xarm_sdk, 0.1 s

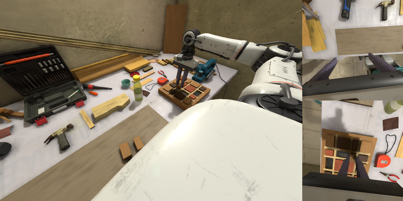R 351 -569 79, 0 0 -100, 100 -8 0, 24. L 329 331 225, 0 0 -100, 0 -100 0, 128. Base. Camera 125 -59 462, 48 -51 -71, -73 -68 0
right.set_servo_cartesian([351.0, -568.8, 79.3, 180.0, -0.2, 85.7])
right.set_gripper_position(158)
left.set_servo_cartesian([329.5, 330.7, 225.1, 179.8, -0.3, -0.1])
left.set_gripper_position(850)
base.move(0.0, 0.0, 0.0)

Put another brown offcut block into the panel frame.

right.set_servo_cartesian([351.0, -568.7, 76.3, 180.0, -0.2, 85.2])
right.set_gripper_position(0)
left.set_servo_cartesian([329.5, 330.8, 225.1, 179.9, -0.3, -0.1])
